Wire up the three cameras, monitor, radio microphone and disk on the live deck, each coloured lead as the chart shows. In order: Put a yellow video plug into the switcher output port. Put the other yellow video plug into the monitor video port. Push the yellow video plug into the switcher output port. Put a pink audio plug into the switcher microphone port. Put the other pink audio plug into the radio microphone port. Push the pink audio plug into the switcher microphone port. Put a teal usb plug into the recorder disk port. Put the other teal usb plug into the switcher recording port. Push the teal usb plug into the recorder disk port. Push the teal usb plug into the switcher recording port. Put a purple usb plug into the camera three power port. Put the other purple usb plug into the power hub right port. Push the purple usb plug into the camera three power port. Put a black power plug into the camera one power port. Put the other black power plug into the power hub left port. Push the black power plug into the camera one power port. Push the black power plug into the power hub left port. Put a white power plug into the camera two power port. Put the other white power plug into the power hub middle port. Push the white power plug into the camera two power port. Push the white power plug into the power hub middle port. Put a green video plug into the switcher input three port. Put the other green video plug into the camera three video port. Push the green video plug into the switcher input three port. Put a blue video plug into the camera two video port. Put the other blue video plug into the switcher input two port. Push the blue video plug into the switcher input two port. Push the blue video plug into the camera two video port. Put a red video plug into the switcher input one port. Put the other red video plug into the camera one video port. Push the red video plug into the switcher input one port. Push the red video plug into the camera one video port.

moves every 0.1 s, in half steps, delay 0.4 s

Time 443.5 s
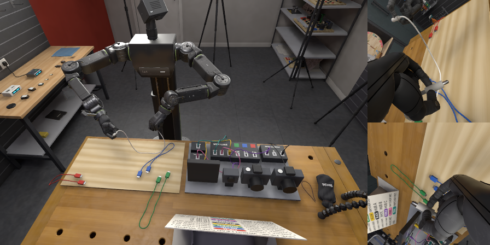C543 R412670421584502445487598484000t515531590i515549591m505538553r491536547l482535543e338632510 L458688442501598480584511553002t514473590i516456591m506462552r491464547l482465543e547650492

R496452524522518508500 L556402464444506468500t502494498i501505498
R496456522520516506500 L554404466444506468500
R496460518516514506500 L548412472448504472500i501505497
R496466516514512506500t501510495i502490494 L542426476454504476500t501493497i501507496e518470514
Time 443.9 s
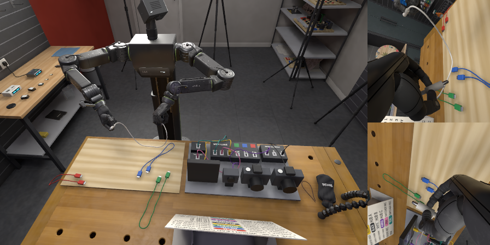C543 R411663424578514438481598498000t515531590i515549592m505538553r491536547l482535543e337625511 L466674436513589456588510546002t515473590i516456591m506462552r491464547l482465543e550644493

R498474512510510504500t501508496i502491495 L530446484466502482500t501494497i501506496e512482510
Rt500505498i501495497m500500499r500500499 L518468492i501505497e508486506
R500492506 L508486498
Lt501494498
